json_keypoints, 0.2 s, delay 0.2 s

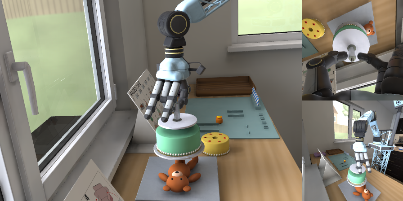R 699 556 1033, 1 6 -100, 5 100 6, 26, tips 0 -26 158, 30 122 159, 0 23 160, -30 122 159. Camera 235 1447 1398, 51 -81 -31, -86 -51 -9
{"arm": {"points": [698.6, 549.7, 1152.5, 698.2, 533.5, 1031.4, 700.6, 579.3, 1034.0], "thumb": [0.0, -25.9, 158.1], "index": [30.3, 122.5, 159.0], "middle": [0.0, 23.4, 160.1], "ring": [-30.3, 122.5, 159.0]}}

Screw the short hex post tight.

{"arm": {"points": [701.3, 550.4, 1152.0, 712.1, 538.0, 1030.9, 683.3, 573.6, 1033.4], "thumb": [0.0, -25.8, 158.0], "index": [30.3, 125.7, 155.9], "middle": [0.0, 23.4, 160.6], "ring": [-30.3, 126.0, 155.6]}}
